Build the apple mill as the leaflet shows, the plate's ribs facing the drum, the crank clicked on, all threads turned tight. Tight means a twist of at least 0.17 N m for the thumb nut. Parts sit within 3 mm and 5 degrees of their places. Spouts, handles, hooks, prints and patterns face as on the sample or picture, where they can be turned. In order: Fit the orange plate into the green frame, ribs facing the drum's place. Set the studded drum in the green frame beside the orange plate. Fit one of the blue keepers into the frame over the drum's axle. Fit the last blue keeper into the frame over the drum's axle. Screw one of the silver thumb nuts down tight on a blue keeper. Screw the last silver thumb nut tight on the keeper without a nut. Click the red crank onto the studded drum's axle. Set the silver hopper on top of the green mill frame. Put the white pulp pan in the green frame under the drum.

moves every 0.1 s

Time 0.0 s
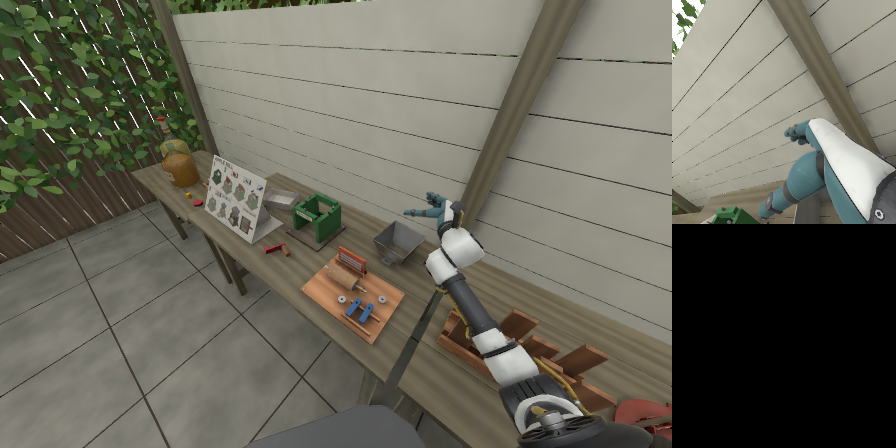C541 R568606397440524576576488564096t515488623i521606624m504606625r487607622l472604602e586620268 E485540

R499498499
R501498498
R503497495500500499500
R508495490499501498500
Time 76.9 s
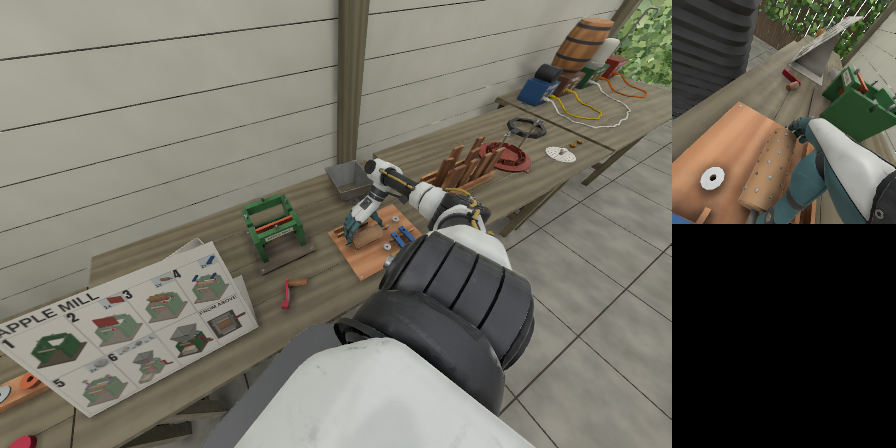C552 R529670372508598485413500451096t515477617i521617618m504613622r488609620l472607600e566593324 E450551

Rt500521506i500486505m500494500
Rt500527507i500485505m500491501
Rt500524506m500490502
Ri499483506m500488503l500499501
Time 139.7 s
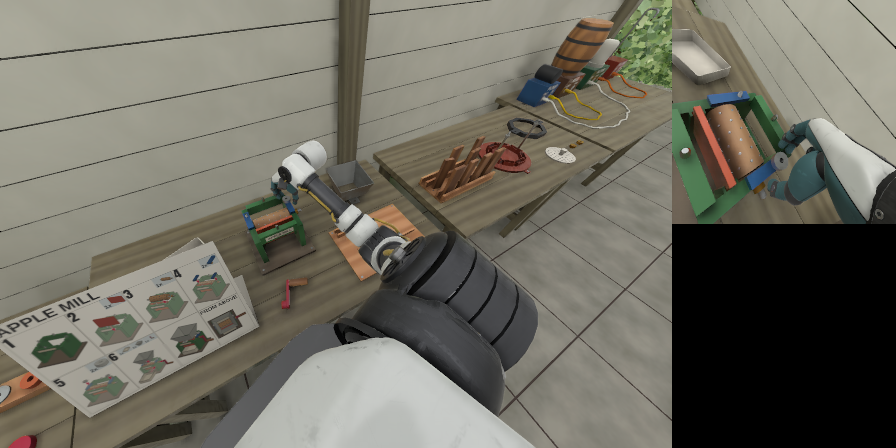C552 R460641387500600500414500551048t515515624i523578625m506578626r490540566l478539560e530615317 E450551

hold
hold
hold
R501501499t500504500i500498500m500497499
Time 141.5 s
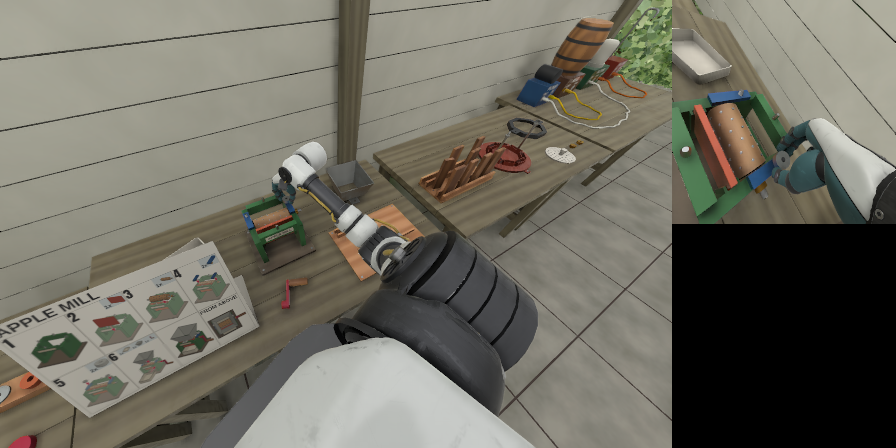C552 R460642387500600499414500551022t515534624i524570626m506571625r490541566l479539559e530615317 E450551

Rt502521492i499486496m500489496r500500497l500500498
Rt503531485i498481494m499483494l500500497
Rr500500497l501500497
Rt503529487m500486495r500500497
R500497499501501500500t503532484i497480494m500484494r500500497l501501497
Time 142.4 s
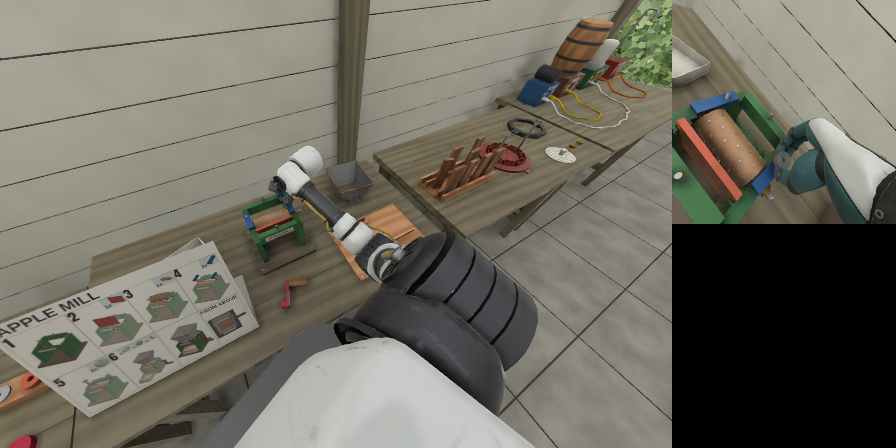C552 R460643387499600499425500566018t513535624i524567625m506569625r490540559l479539554e528618314 E450551

R500497499500521499500t507531485l500501498
R500497499500520500500t509534482i497481494m500482493
R500498499501513500500t511538479i497479493m500480492r499501499l500501499
Rt512540477i497478492m499479491l500501499
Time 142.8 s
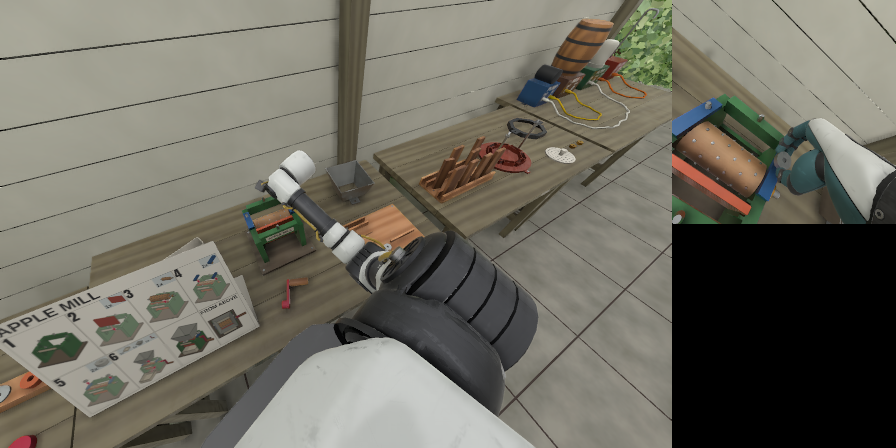C552 R460643387499600500444500583018t510535623i525566625m507570625r490542557l479541551e523621310 E450551

Rr499501499
Rt513540477r500502499
hold
R501497499500506499500
R500497499500515499500
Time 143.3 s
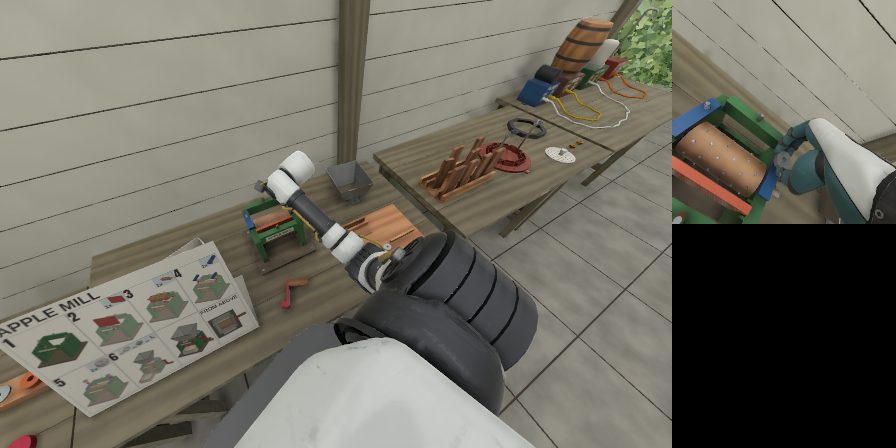C552 R459643387500600500445500584017t510535623i525566625m506570625r490543556l478541551e522621309 E450551

R500497499500521500500t514539477l500501500
R500497498500524500500
R500498499500525499500t516540477
R499497499500525499500
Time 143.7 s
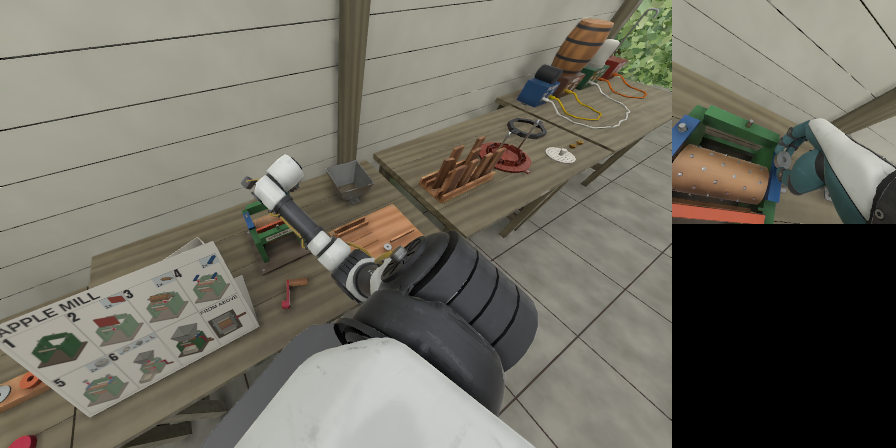C552 R459643387499600500472500596017t510536623i526565625m506570625r490544556l478542551e513622305 E450551

R499497498500524500500
R500497498500524500500t518540476
R500497498500519499500
R501497498500511499500t521540476i494480492m499477490
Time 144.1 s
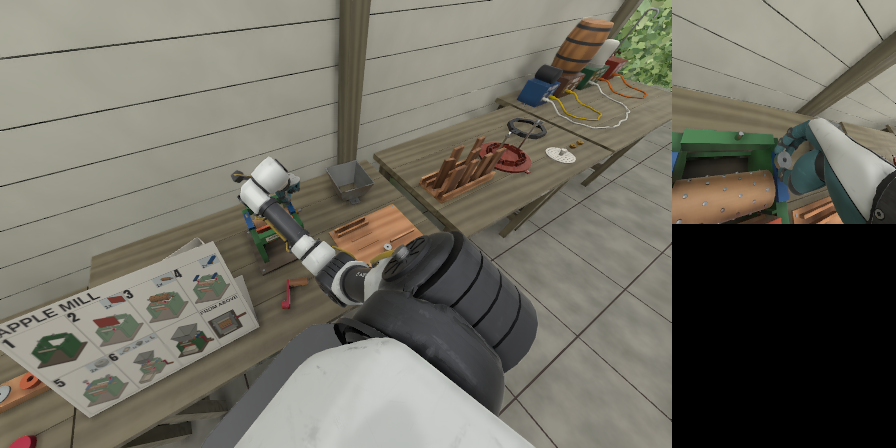C552 R459643386499600500507500600016t507536623i526564625m506571625r490544556l478542551e505621303 E450551

hold
Rt523540476
hold
R501498498500500500500
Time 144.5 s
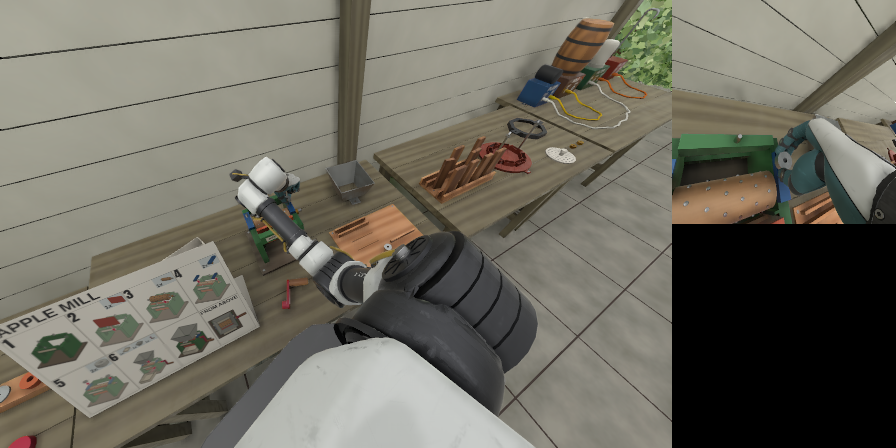C552 R459643386499600500510500600016t506536623i524565625m507571625r490544556l478542551e504621302 E450551

hold
hold
hold
R500498499500500500500
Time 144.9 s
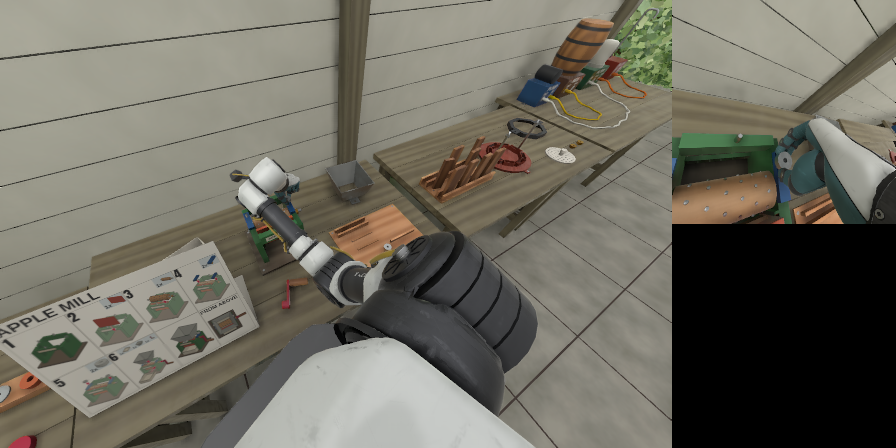C552 R458643387499600500509500600016t506536623i524564625m507571625r490544556l478542551e504621302 E450551

hold
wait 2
Rt522540477
Rt513520493i498490497m499489496
Rt500499500i500501500m500500501
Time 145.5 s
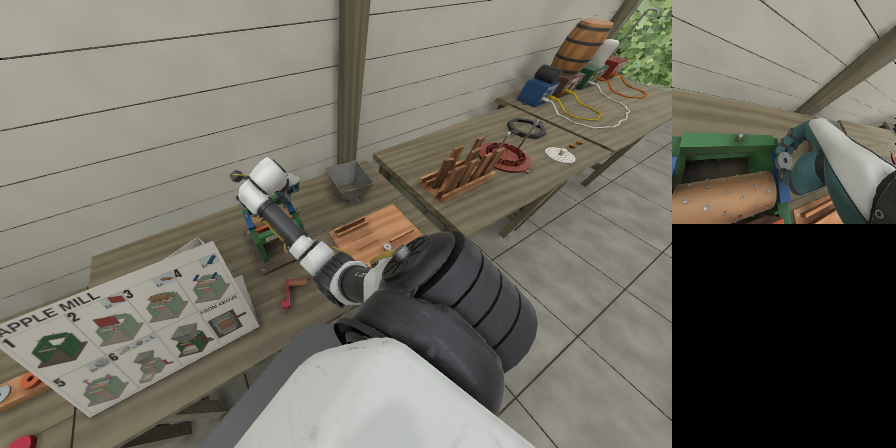C552 R458643387499600500507500600017t506536623i524564625m507571625r490544556l478542551e504621303 E450551

Rt500498500i500503500m500502500
Rt501496500i500505500m500504500
Rt505484500i500513500m500511499r500498502l500499502
Rt509482501i499514500m500511500r500499504l500499503
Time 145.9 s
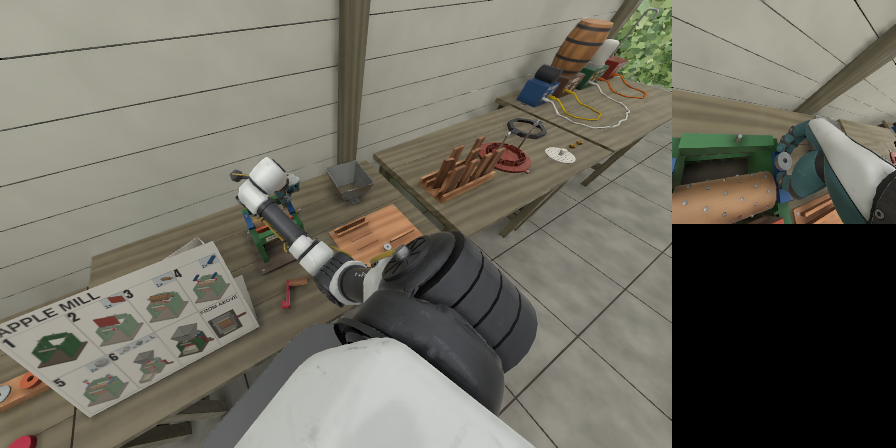C552 R458643387499600500508500600029t506529623i524571625m507576625r490543556l478542551e504621303 E450551

Rt507488501i499508500m499504500r500498507l500499505
Rt505496501i499499500m499496500r500500504l501499504
R500496498500501500500m499493500r500499502
R502492498500502499500t502501500m500495500r500500502l500500502
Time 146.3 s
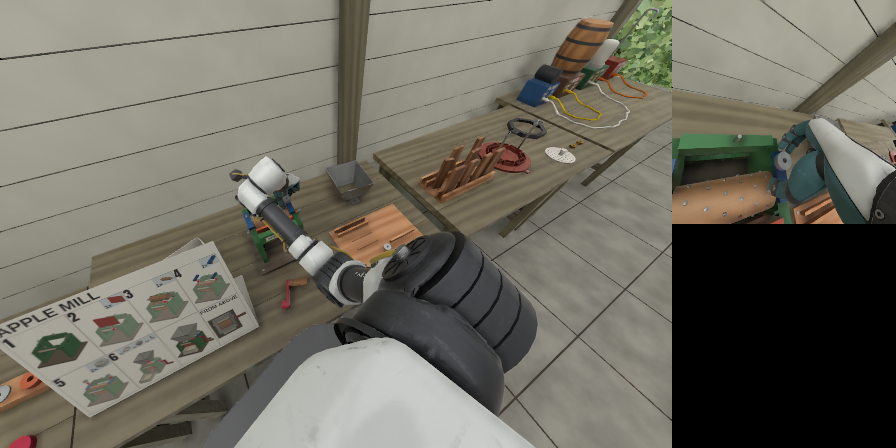C552 R458642387499600500510500600044t514517624i523576625m506577625r490541562l478540556e504621303 E450551

R502487498t501501500l500500502
R501482498r500500502
R501482499r500500502
R500486499l500499501
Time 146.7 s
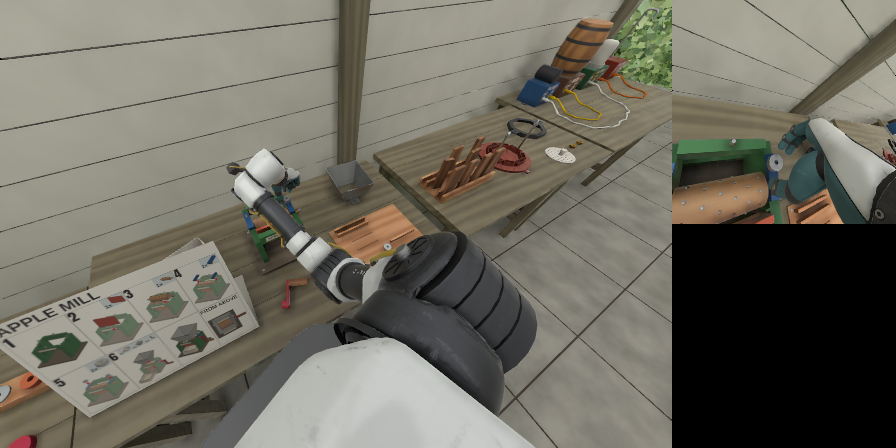C552 R459637387500600500510500599042t515518624i523576625m506575625r490541564l478540558e503620304 E450551

R500491499r500499501
Rr500499501
Rl501500501
Rl501500501
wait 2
R501498498500498500500
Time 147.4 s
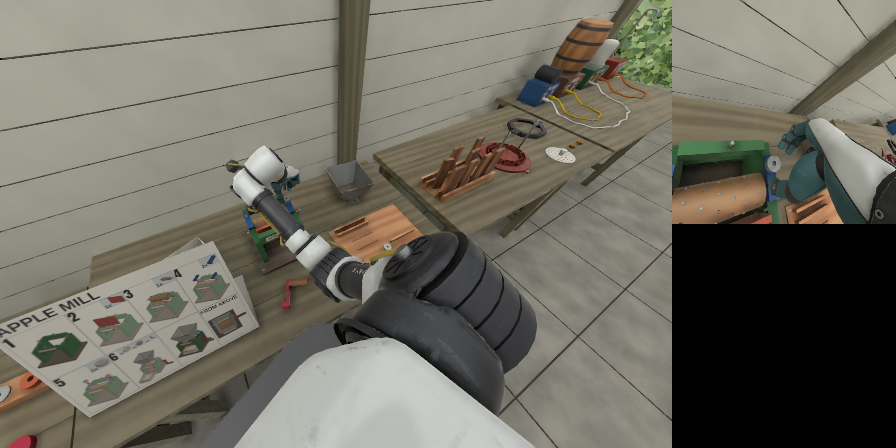C552 R459635387500600500510500599042t515518624i523576625m506575625r490540566l479539560e502619305 E450551

R503497498500495500500
R506496499500490499500
R509495499500486499500
R512494499500482499500
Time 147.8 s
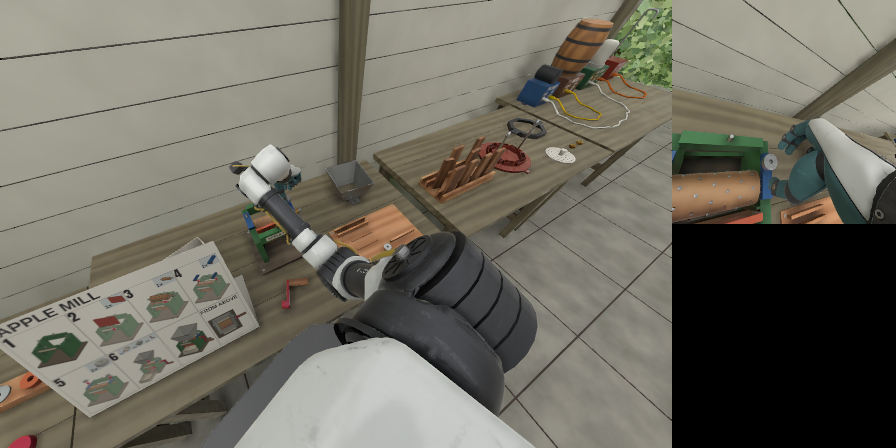C552 R461634387501600500497500600042t515518624i523576625m506575625r490540566l479539560e507620306 E450551

R513494498500479499500
R515495498500477499500
R516497498500476499500
R516498497499476500500
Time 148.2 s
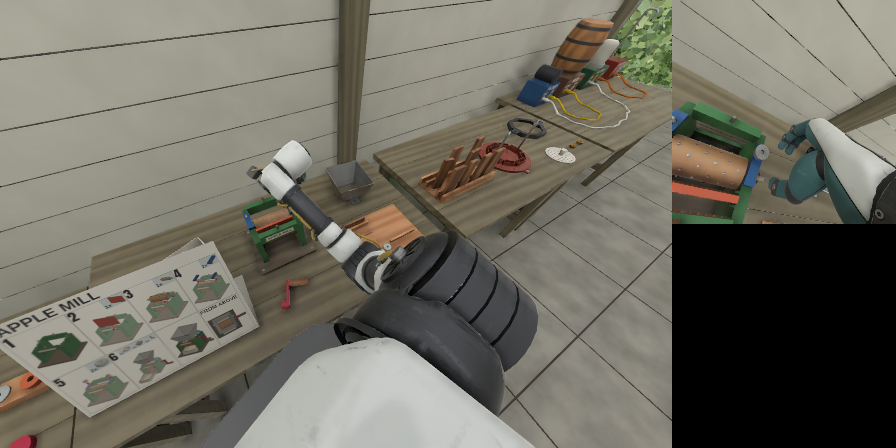C552 R467633387503600500466500594042t515518624i523575625m506575625r490540566l479539560e523620310 E450551

R516499496499476500500
R516499496499476500500
R517500496499476500500
R517501496499477500500
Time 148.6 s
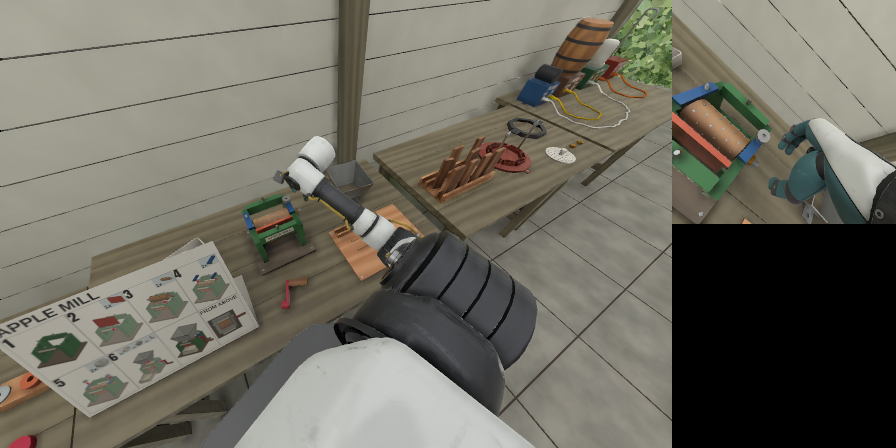C552 R474633385503600500435502576042t515518624i523575625m506575625r490540566l479539560e544613317 E450551

R518503495499477500500
R518504495499477500500
R519505495499476500500
R519505495499476500500
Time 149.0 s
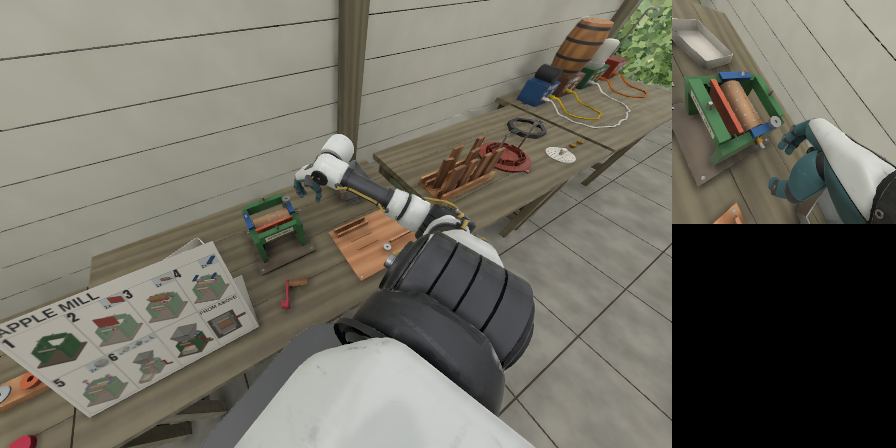C552 R481636383504600501413503550042t515518624i523575625m506575625r490540566l479539560e563598322 E450551

R519506495499477500500
R520507494498476500500
R520508494498476500500
R520508494499477500500
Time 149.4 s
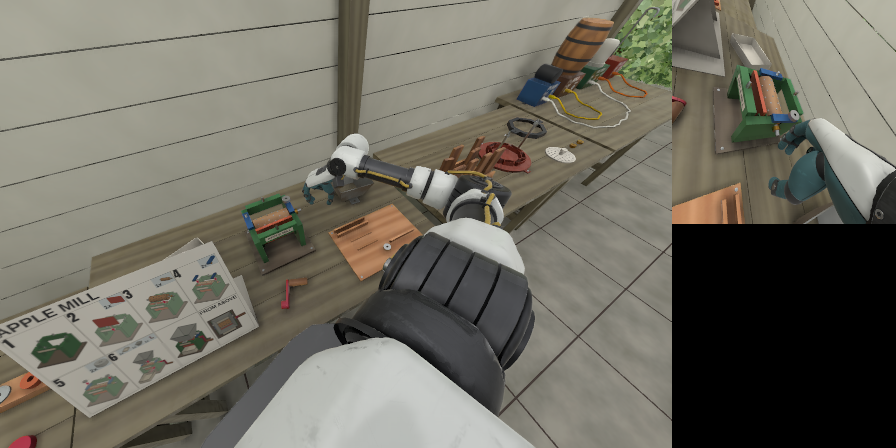C552 R489639382504600500402504521042t515518624i523575625m506575625r490540566l479539560e572582327 E450551

R521508493499477500500
R521508492498476500500
R522509492498476500500
R522510492499476501500
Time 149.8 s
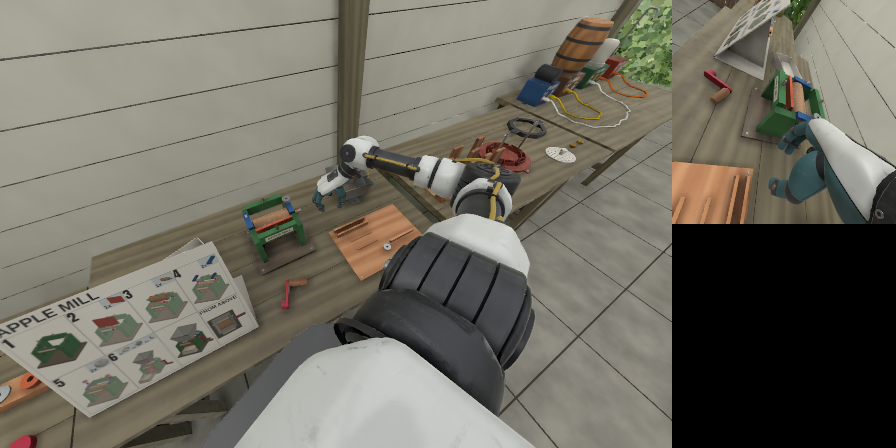C552 R499643379504600500401504483042t515518624i523575625m506575625r490540566l479539560e573577328 E450551

R523510491499476500500
R523510491499476500500
R523511491499476500500
R524511491499476500500
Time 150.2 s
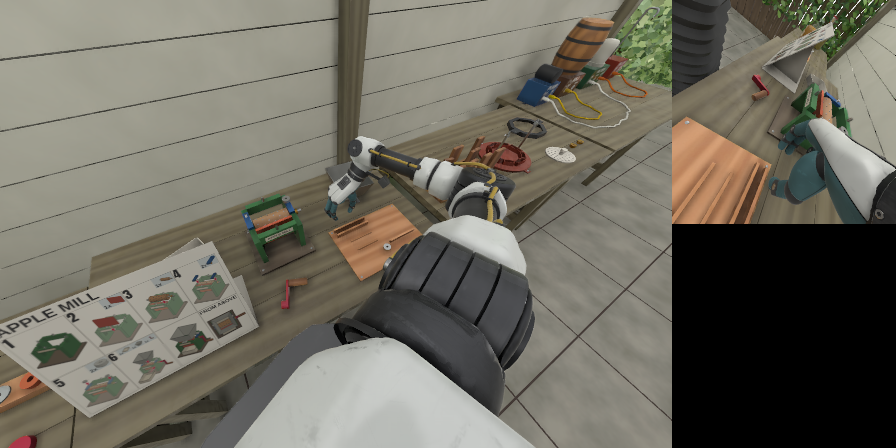C552 R509649376503600500413503450042t515518624i523575625m506575625r490540566l479539560e571580328 E450551

R524511491499476500500
R525511491499476500500
R526512490499476500500
R526512489499476500500
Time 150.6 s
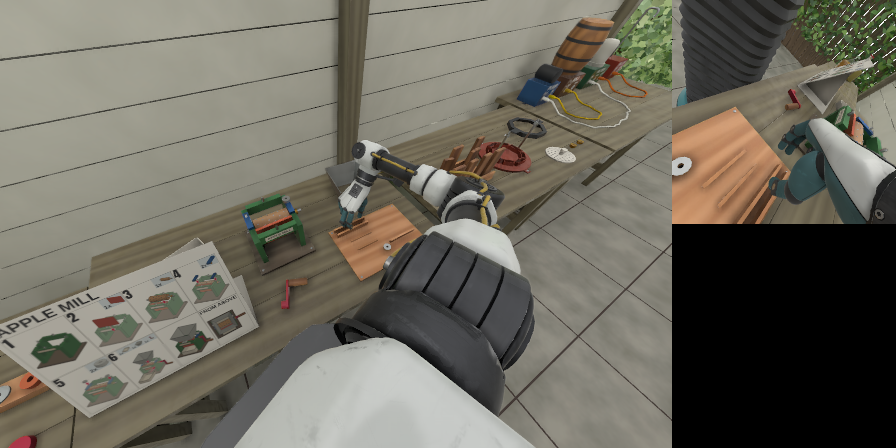C552 R519654372502600500435501424042t515518624i523575625m506575625r490540566l479539560e569585327 E450551

R527512489499476500500
R527512490500477500500
R528512490500476500500
R528512489499476500500
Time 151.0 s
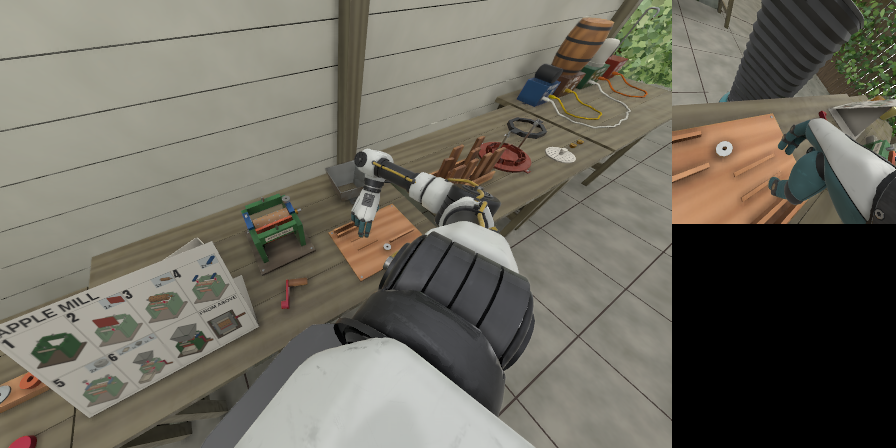C552 R529659369502600500461501408042t515518624i523575625m506575625r490540566l479539560e568589325 E450551

R528512488499476501500
R528512488500477501500
R527511489500478500500
R524509491500481500500
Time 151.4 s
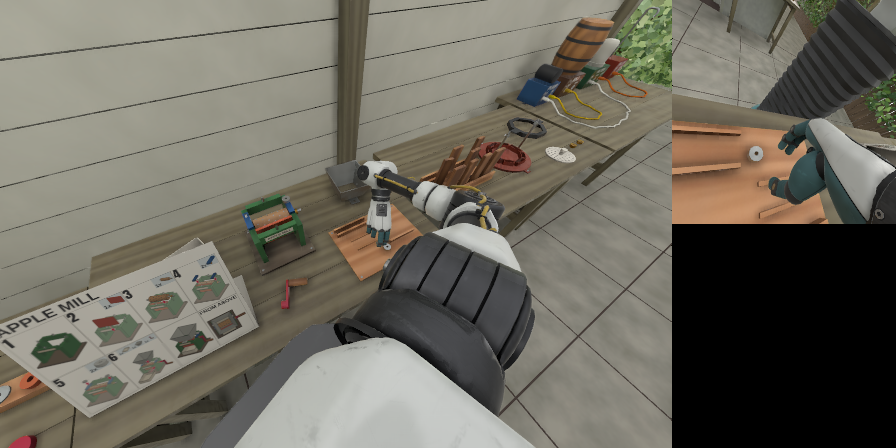C552 R543666364500600499498499400042t515518624i523575625m506575625r490540566l479539560e571590322 E450551

R520508492500484500500
R513505494500489500500
R508502496500493500500
hold
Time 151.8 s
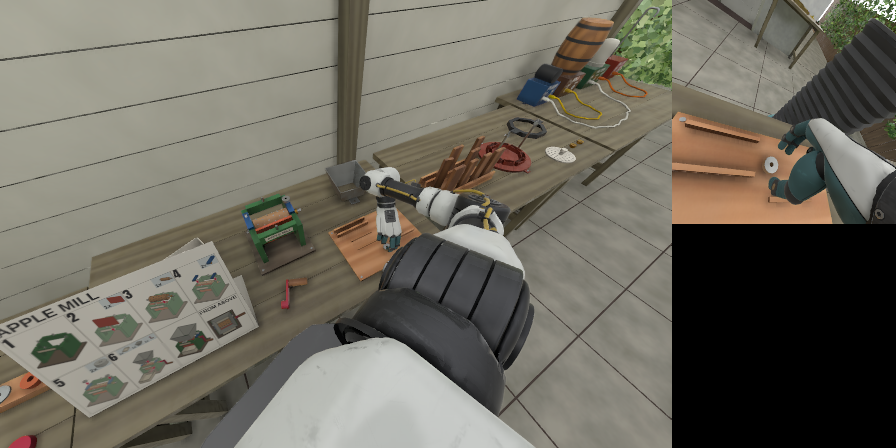C552 R549669362500600499516499401042t515518624i523575625m506575625r490540566l479539560e573590320 E450551

hold
R499498499
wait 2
R499501499
R499504499501500500500
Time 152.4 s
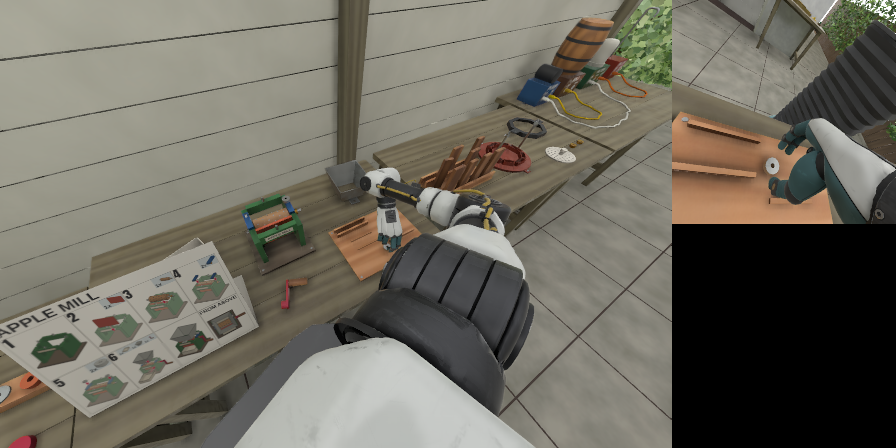C552 R549669362500600499516499401042t515518624i523575625m506575625r490540566l479539560e573590320 E450551

R499507499
R499510499
R499512499
R499512499
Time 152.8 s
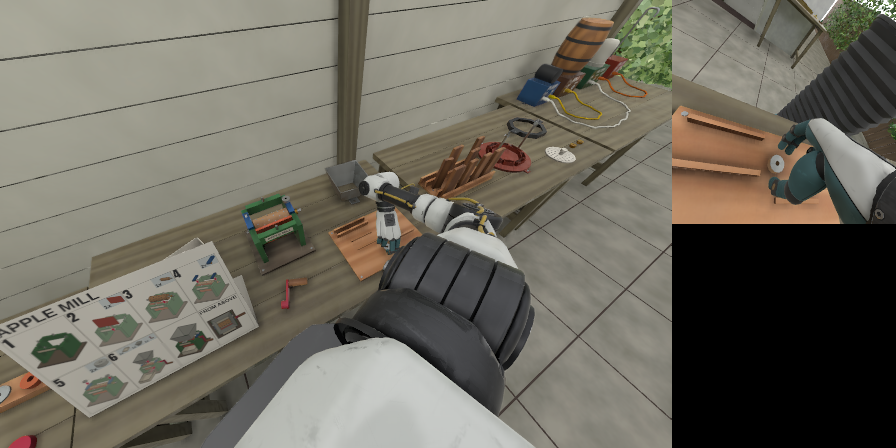C552 R549674362500600500516500401042t515518624i523575625m506575625r490540566l479539560e570595319 E450551

R499508499
R499504499
R499501499
hold
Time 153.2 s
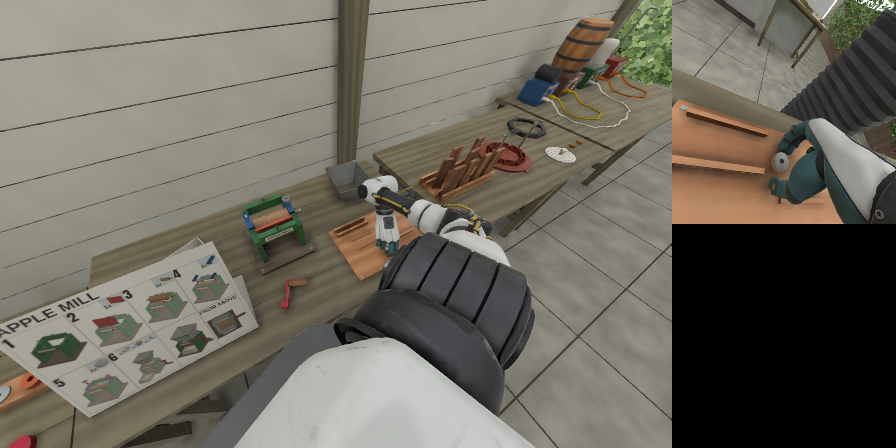C552 R549677362500600500516500401042t515518624i523575625m506575625r490540566l479539560e568599318 E450551

hold
Rt500505500i500496500m500495500
hold
Ri500496500m500495500
Rt500504500i500496500m500495500
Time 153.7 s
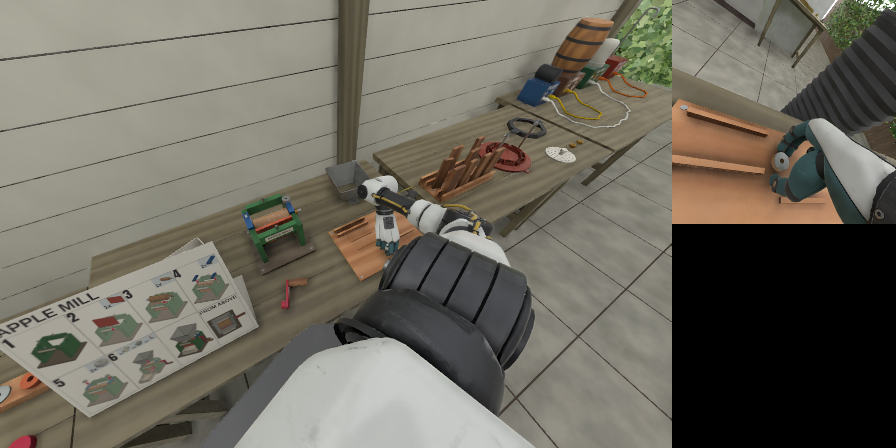C552 R549677362500600500516500401034t515522624i523572625m506571625r490540566l479539560e568599318 E450551

Ri501496500m500495500
Rt500504500i500496500m500495500
Rt500504500i500496500m500495500
Rt500504500i500496500m500495500
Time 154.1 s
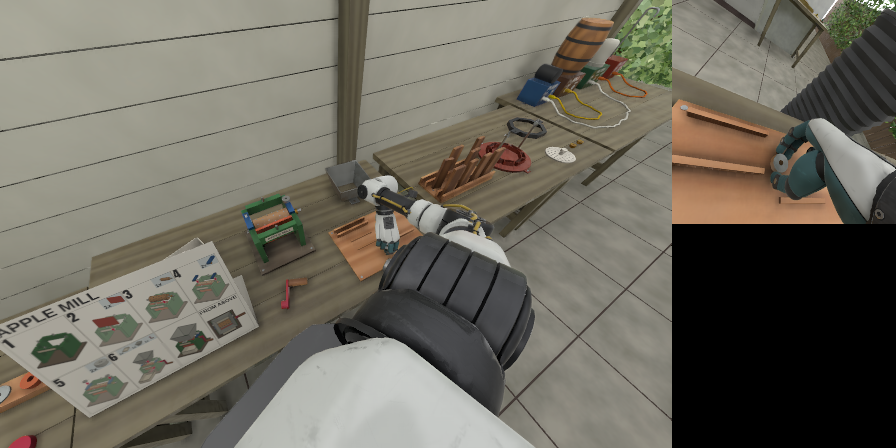C552 R549677362500600500516500401026t515526624i524567625m506565625r490540566l479539560e568599318 E450551

Rt500499500i500496500m500499500
Ri500496500m500501500
Rt501506499i500499500m500497499
Rt501516497i499497499m500493498r500500498l500500498
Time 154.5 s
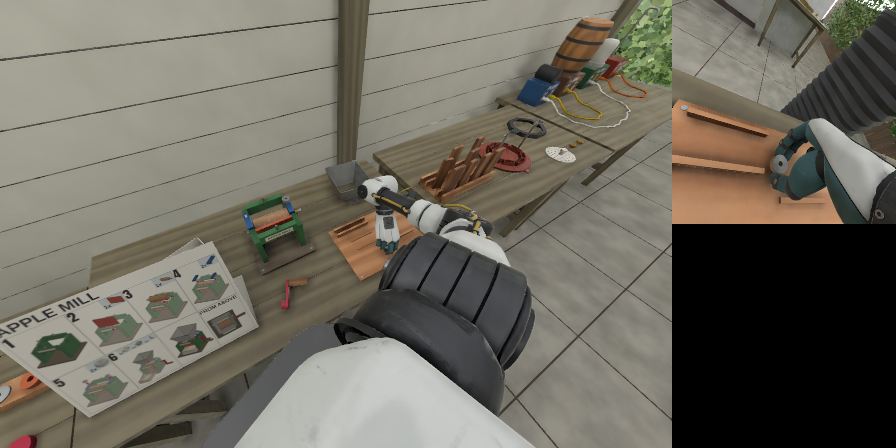C552 R549677362500600500516500401024t515525624i524564625m506564625r490540566l479539560e568599318 E450551

Rt502517496i499496498m500492497r500500497
Rt501512497m500494498l501500497
Rt501513496i499493498m499493497r500500497
Rr500500497l501501498
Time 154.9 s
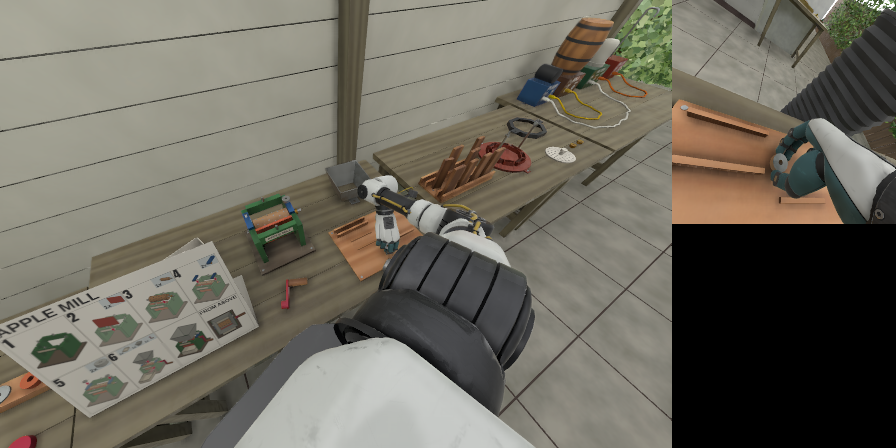C552 R549677362500600500516500401021t516528624i523565625m507563625r490540563l479539557e568599318 E450551

Rt500514496m499492497l500500498
Rr500500497l500500498
Rl500500498
Rr500501497l500501498
Rt500515496i499493498l500501498
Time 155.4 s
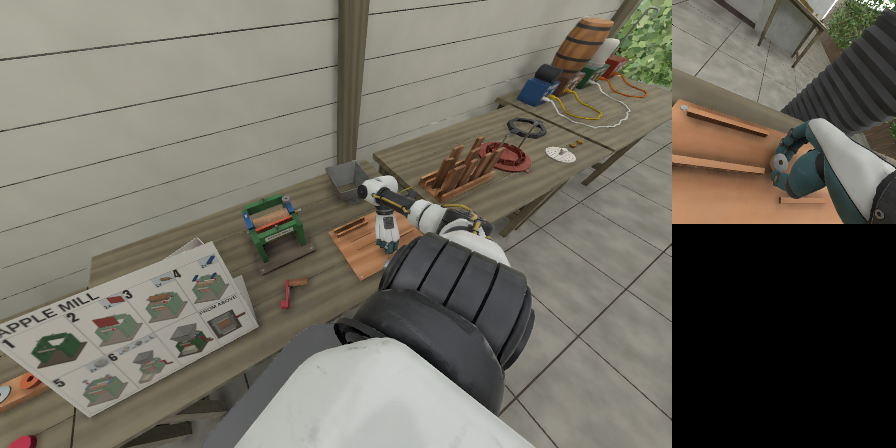C552 R549677362500600500516500401020t515528624i523565625m506563625r490540559l479540553e568599318 E450551

Ri499492498l500501498
R500496499t501516496m500492497r499501498
R500493498l500501499
R497487499t501517495m500491496r499501499l500501499
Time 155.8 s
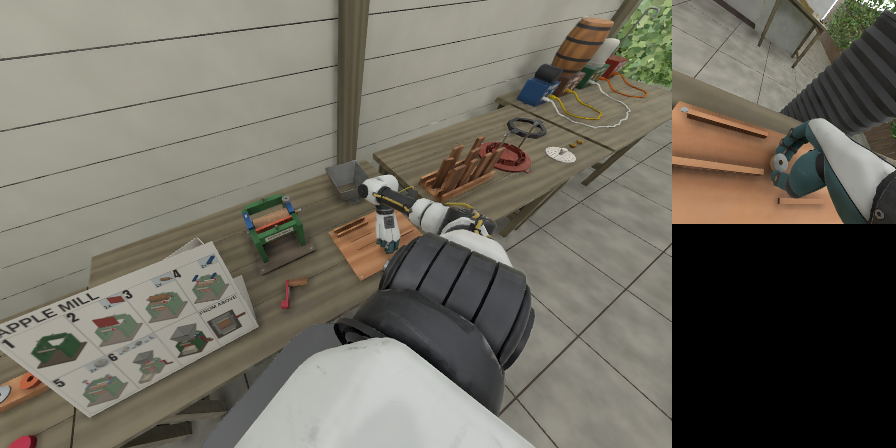C552 R549676361500600500517500401020t515528624i524565625m506563625r490542556l478542551e569597318 E450551

R492482499501502500500r500502499
R485476500501505500500
R477471499501508500500t501519494i499491497
R468469500501511500500
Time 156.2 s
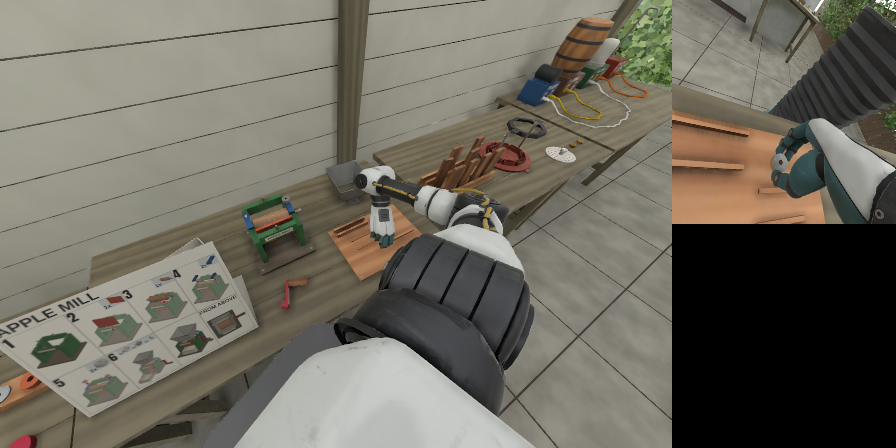C552 R543667362500600502510502401020t515529624i524565625m506563625r490543556l478542551e572590321 E450551

R460470500501513500500
R455470501501514501500
R454470502501515501500
R453471502501516501500
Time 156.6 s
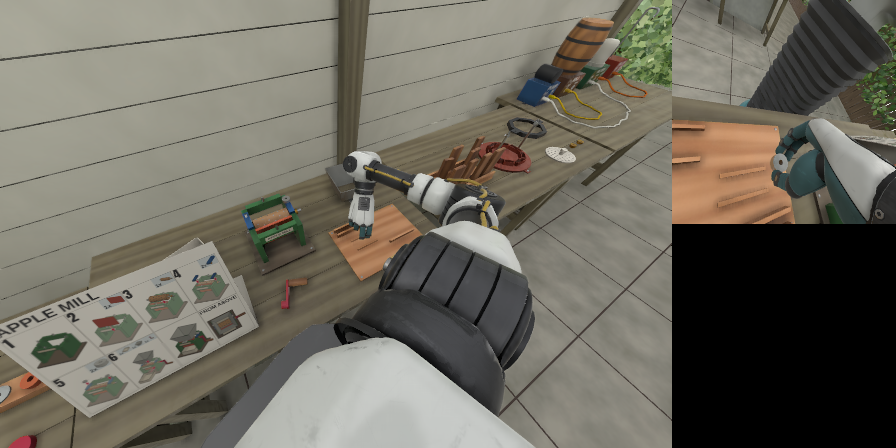C552 R524654363500600503487503401020t515529624i524564625m506563625r490543556l478542551e570587325 E450551

R453472502501516501500
R453473502501516502500
R453474503500516502500
R452475504500516502500
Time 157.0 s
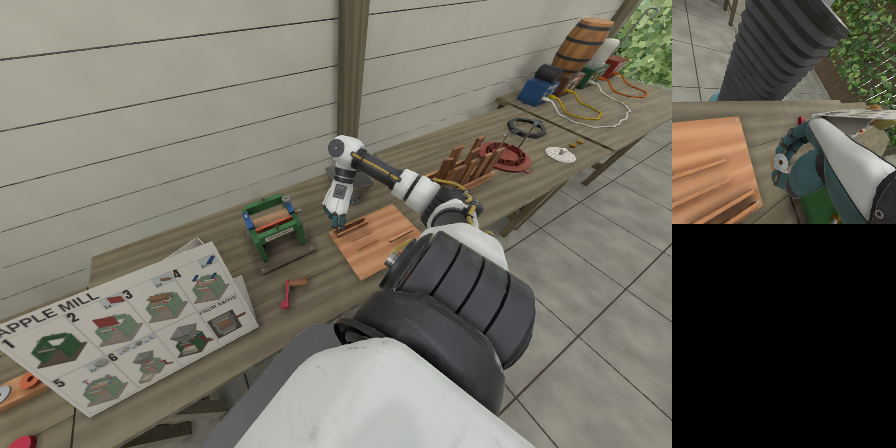C552 R506644364499600504467504406020t515529624i524564625m506563625r490543556l478542551e563591327 E450551

R451476504500516503500
R450478504500516503500
R449481504500516502500
R449484504499516502500
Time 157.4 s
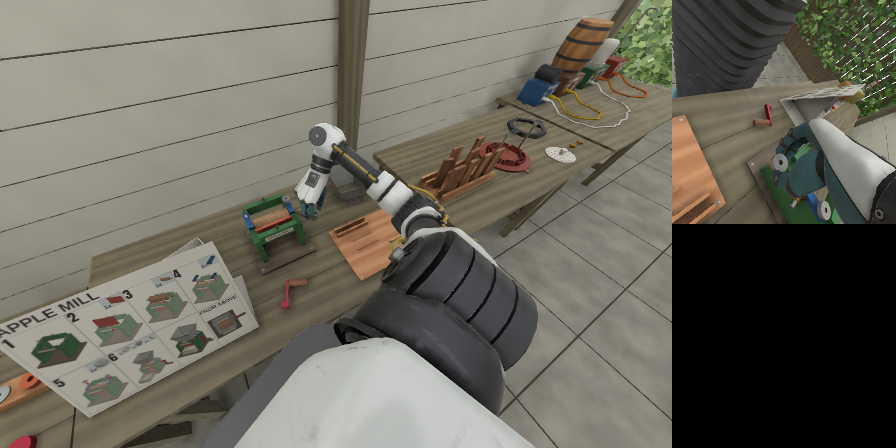C552 R483635366497600504444501417020t515529624i524564625m506563625r490543556l478542551e548599328 E450551

R448485504499515502500
R448488504499514501500
R447490503499514500500
R447493503499513500500
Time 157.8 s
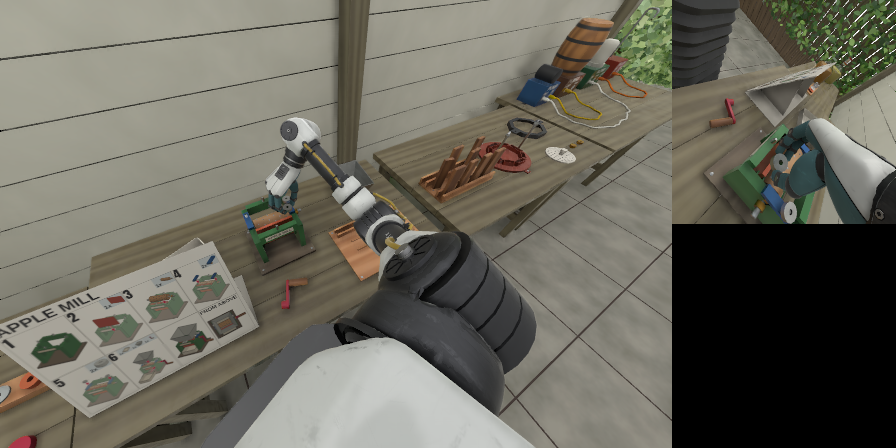C552 R461631369497600502428499431020t515529624i524564625m506563625r490543556l478542551e527605328 E450551

R446494503500513500500
R447497502500512499500
R449499501500511499500
R453503501500509499500
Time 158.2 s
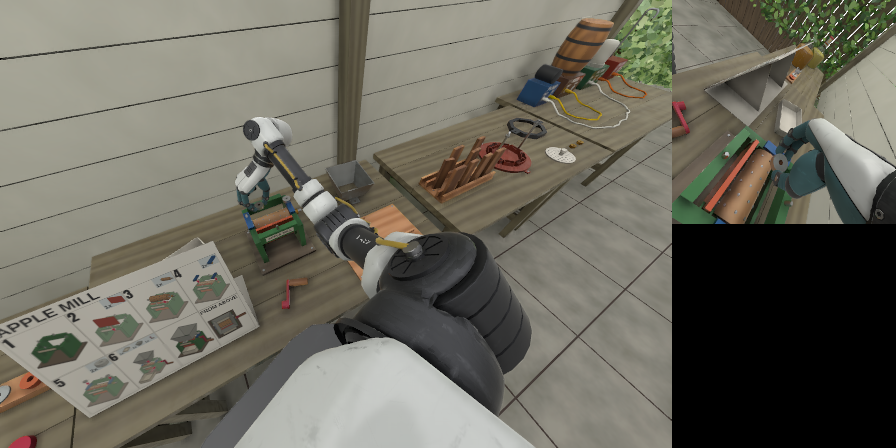C552 R442630370498600501418499442020t515529624i524564625m506563625r490543556l478542551e504604324 E450551

R460507501500508499500
R471510500501506499500
R481512499501504499500
R490511499
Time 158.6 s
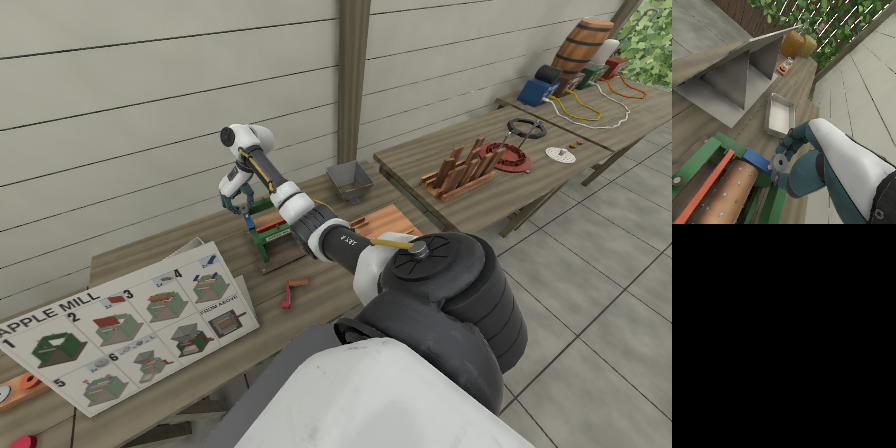C552 R428636370501600500413501450020t515529624i524564625m506563625r490543556l478542551e492601321 E450551

R496507500
R499504499
hold
hold
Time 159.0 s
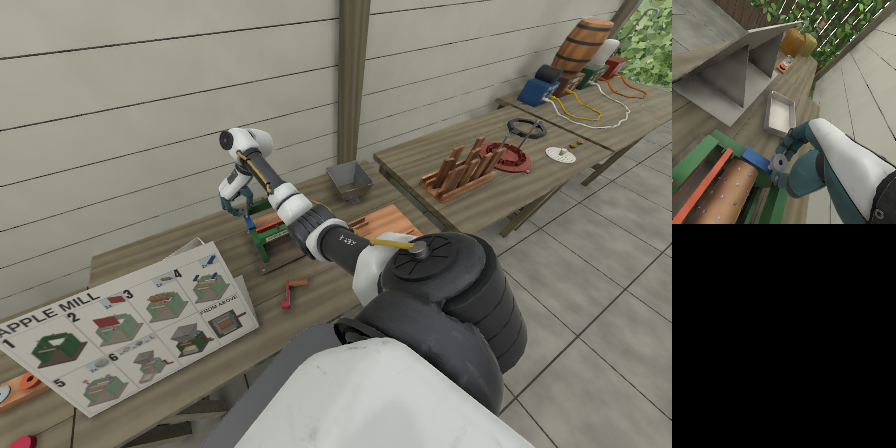C552 R427638371500600501413501450020t515529624i524564625m506563625r490543556l478542551e491600321 E450551

hold
R501498498
R502499499500501500500
R503500499500501501500
R502501499
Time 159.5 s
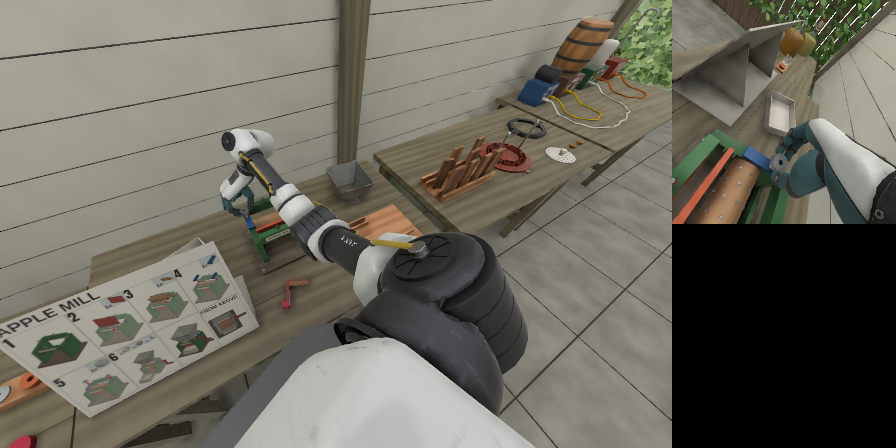C552 R428638371500600501413500451020t515529624i524564625m506563625r490543556l478542551e492601321 E450551

R501502498
R500502498
R500503498
R500503499
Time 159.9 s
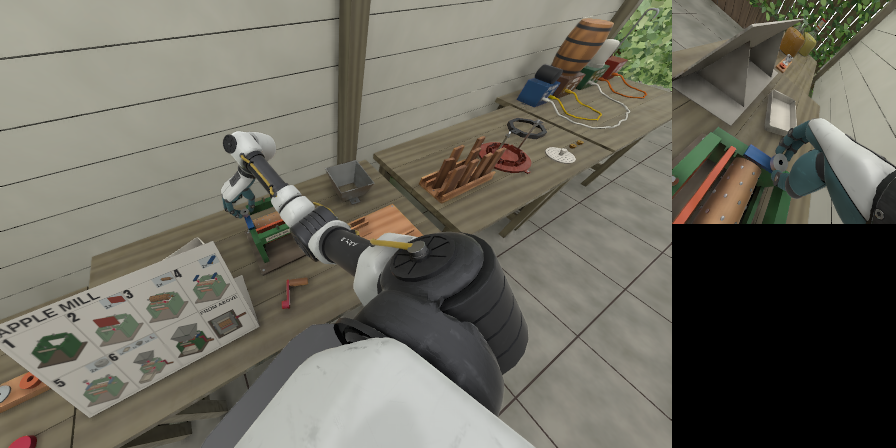C552 R428640371499600501413500451020t515529624i524564625m506563625r490543556l478542551e492602321 E450551

R500503499
R500502499t503518494i498490497m500490496
R501502498
R500498499
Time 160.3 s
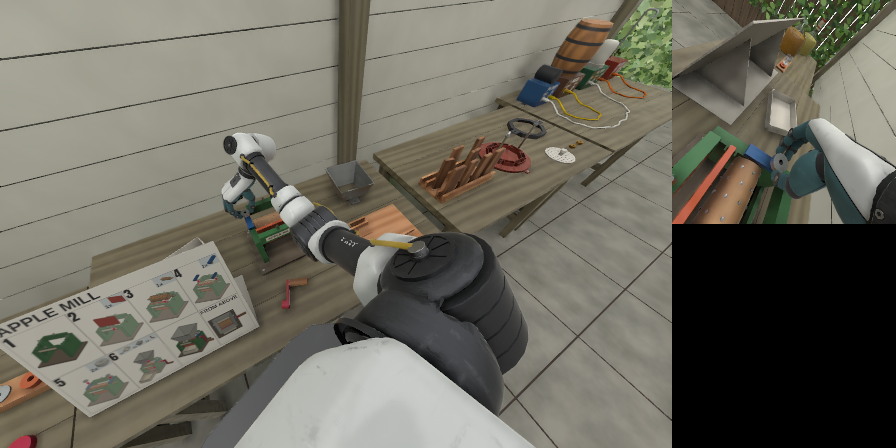C552 R428641371499600501413500451020t515529624i523564625m506563625r490543556l478542551e492602321 E450551

hold
hold
hold
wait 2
R501499498500513500500
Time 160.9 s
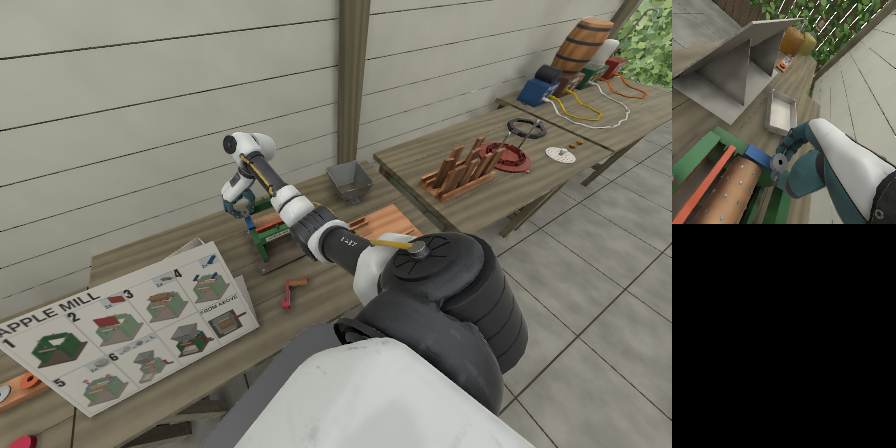C552 R428640371499600501413500451020t515528624i523564625m506562625r490543556l478542551e492601321 E450551

R501499498500526500500
R502499498500532500500
R502499498500532500500
R501499498500532500500
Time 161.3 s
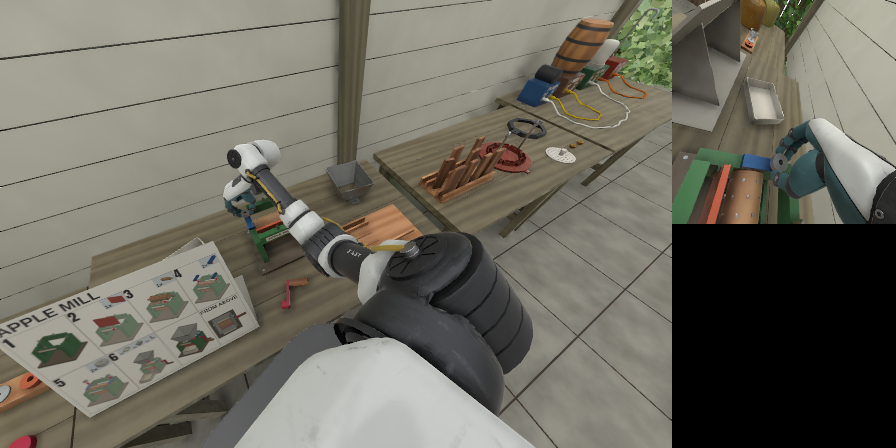C552 R428640371499600500401500484020t515529624i523564625m506563625r490543556l478542551e498611314 E450551

R500499497500530500500t501514496i499493498m500493497
R494500491500517502500t500505499i500498499m500498499
R486500485500504504500t500499500i500501500m500501500
R478500487500496504500t502498500i500505500m500503500
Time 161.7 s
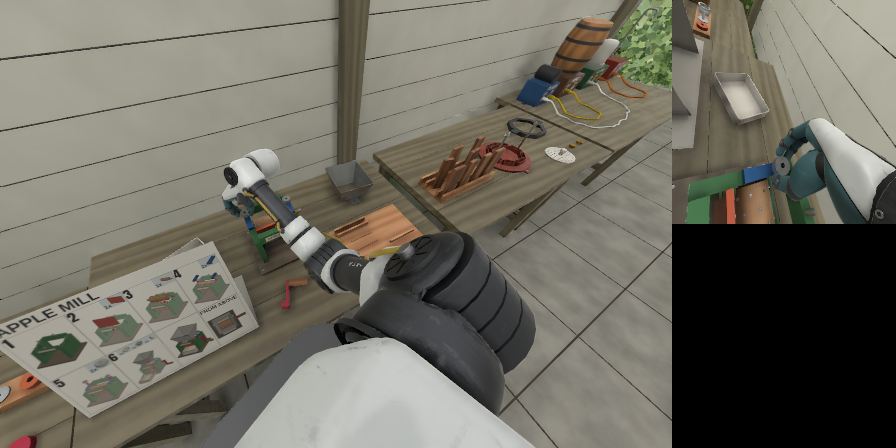C552 R427641370498600501401498516022t512525624i523563624m506563625r490543556l478542551e498616308 E450551

R474500495500494502500t504503500i500503501m500502501
R478500508500494501500t500504499i500504500m500503500
R486500516500494501500t497500499i500507500m500509500r500499501l500499501
R498499519501493500500t495496499i500508500m500510500r500499502l500500503
